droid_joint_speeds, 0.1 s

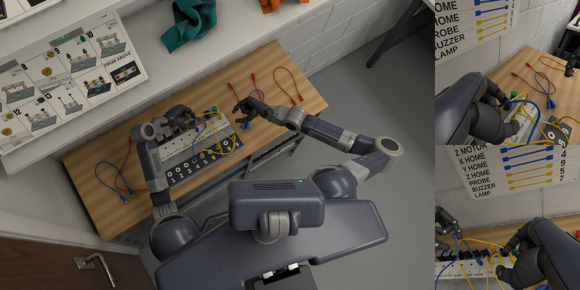R joints 71 67 -107 108 66 -23 58, 482 -103 211, 2 76 -65, 100 -2 1, 11, tips 15 28 124, 15 66 126, 6 43 74, -10 41 66, -21 39 60. L joints 17 27 -16 86 53 -83 0, 517 62 190, -24 -61 -76, -93 38 -1, 11, tips 15 -28 124, 15 -65 126, 6 -43 74, -10 -41 66, -22 -39 60. Torso joints 639. Base. Camera -8 133 1444, 31 -10 -95, -30 -96 1

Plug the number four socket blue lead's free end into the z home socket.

[-0.01, 0.00, 0.00, -0.01, 0.00, 0.00, 0.00, 0.88, 0.000, 0.000, 0.000, 0.000, 0.000, 0.000, 0.000, 0.000, 0.000, 0.000, 0.000, 0.000, 0.000, 0.000, 0.000, 0.18, -0.45, 0.01, 0.70, -0.67, 0.04, 0.30, 0.88, 0.000, 0.000, 0.000, 0.000, 0.000, 0.000, 0.000, 0.000, 0.000, 0.000, 0.000, 0.000, 0.000, 0.000, 0.000, 0.000, 0.000, 0.000, 0.00]
